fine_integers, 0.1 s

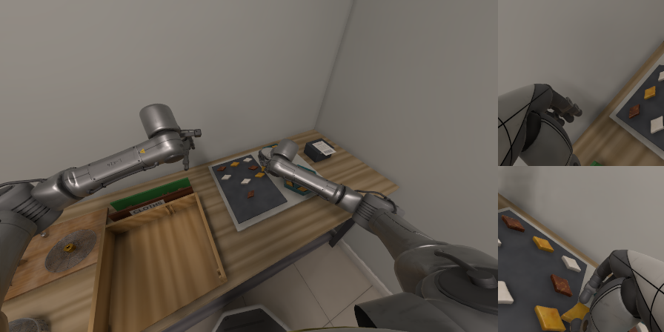R 719 -195 69, 9 2 -100, 97 24 9, 12, tips 16 31 122, 18 70 124, 7 47 73, -11 45 65. L 661 126 239, 0 0 -100, -100 0 0, 104, tips 9 10 133, 25 -112 135, 6 -113 135, -11 -113 131. Camera 138 -15 657, 71 -13 -69, -17 -98 0
71872,-19463,6890,18923,24298,1092,1158,1637,3060,12239,1782,6976,12394,701,4701,7311,-1063,4456,6505,66086,12591,23909,22210,-22204,-24,10370,877,991,13309,2491,-11246,13485,646,-11256,13531,-1138,-11330,13127

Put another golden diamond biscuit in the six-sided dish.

70893,-24137,6785,18830,24170,1505,0,1629,3422,12166,1798,6602,12266,699,4701,7301,-1061,4458,6496,66090,12579,23904,22220,-22213,-23,10370,877,991,13309,2491,-11246,13485,646,-11256,13531,-1138,-11329,13127
